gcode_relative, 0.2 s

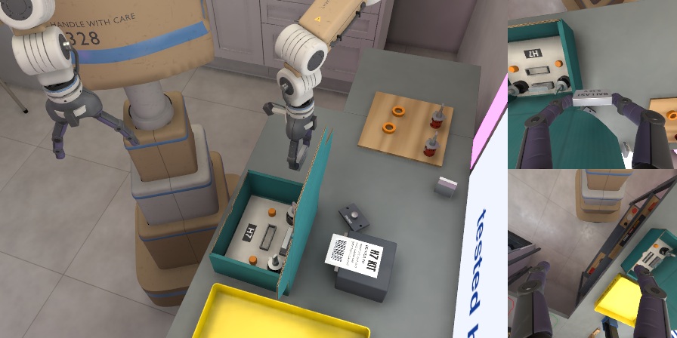R 344 -51 338, 0 0 -100, 0 100 0, 126, tips 0 -74 146, 0 74 147. L 316 371 159, 3 2 -100, -82 57 -1, 54, tips 0 36 146, 0 -35 146. Base. Camera 950 209 985, -60 4 -80, 17 98 -7

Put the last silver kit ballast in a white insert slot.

T2 G91 G1 X34.0 Y-33.7 Z-2.1 A-0.1 B0.4 C0.8 S39.6
